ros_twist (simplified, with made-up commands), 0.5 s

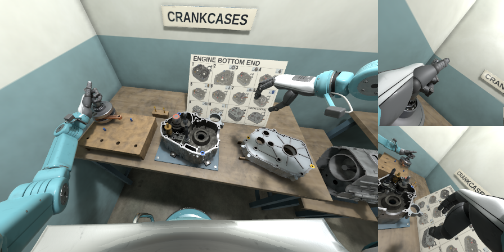R 473 -277 303, 23 18 -96, 74 60 29, 48, tips 15 15 125, 21 78 125, 4 78 126. L 640 385 211, 56 -83 0, -80 -54 -27, 0, tips 74 -86 85, 23 -57 71, 5 -43 61. Base. Camera 140 -1 603, 61 -1 -79, -2 -100 0

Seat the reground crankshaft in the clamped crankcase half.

right_twist: {linear: {x: 0.000, y: 0.000, z: 0.000}, angular: {x: 0.00, y: 0.00, z: 0.00}}
right_gripper: {position: 0.048}
right_thumb: {thumb_x: 0.000, thumb_y: 0.000, thumb_z: 0.000}
right_index: {index_x: 0.000, index_y: 0.000, index_z: 0.000}
right_middle: {middle_x: 0.000, middle_y: 0.000, middle_z: 0.000}
left_twist: {linear: {x: 0.007, y: -0.007, z: 0.043}, angular: {x: 0.11, y: -0.03, z: 0.00}}
left_gripper: {position: 0.000}
left_thumb: {thumb_x: 0.000, thumb_y: 0.000, thumb_z: 0.000}
left_index: {index_x: 0.000, index_y: -0.002, index_z: -0.009}
left_middle: {middle_x: 0.002, middle_y: 0.002, middle_z: -0.007}
cmd_vel: {linear: {x: 0.000, y: 0.000}, angular: {z: 0.000}}
